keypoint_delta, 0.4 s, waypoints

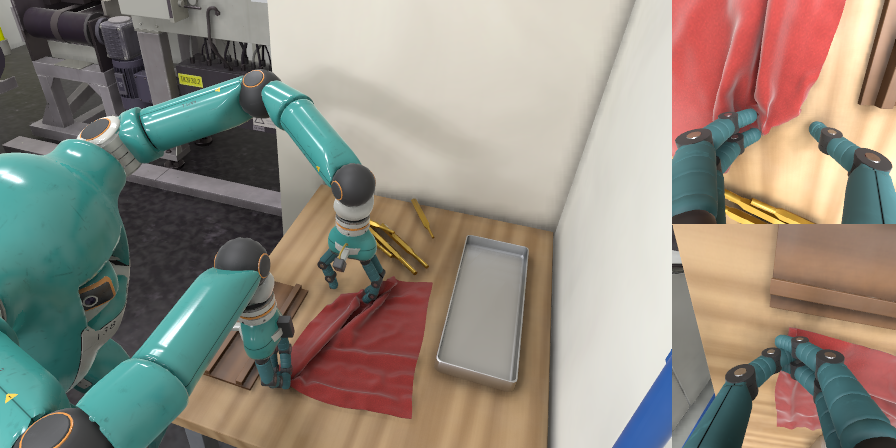R -85 681 489, 16 98 -7, 13 5 99, 0, tips 0 7 141, 12 -1 146, -12 -5 144. L 36 684 704, 1 100 -1, -93 1 38, 54, tips 0 36 145, 12 -37 147, -12 -33 147. Base. Camera 1583, 1 60 80, 100 -1 0

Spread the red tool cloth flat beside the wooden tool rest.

R500500500t500512492i500483489m500488493 L502502499503499500494501503t500500500i500505500m500499499 B500500500
